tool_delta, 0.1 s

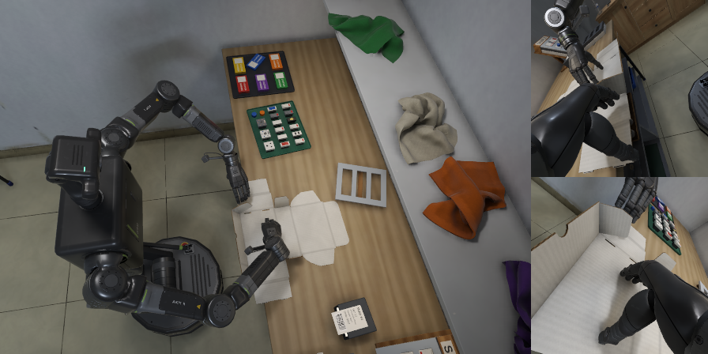R 54 1419 470, 1 100 3, -16 -3 99, 96, tips 15 -13 122, 21 106 124, 4 106 125, -13 107 122, -28 103 103. L -83 1394 671, 5 99 -13, -36 14 92, 92, tips 15 6 124, 21 -104 125, 4 -99 125, -12 -100 122, -28 -99 105. Base. Camera 2234, 3 88 47, 100 -3 0

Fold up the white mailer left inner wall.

R503498510502501500493t498505501i500500500m501494502r500500500l499502499 L503568512518499496503t500503500i500502501m500496500r500497500l500498499 B500500500
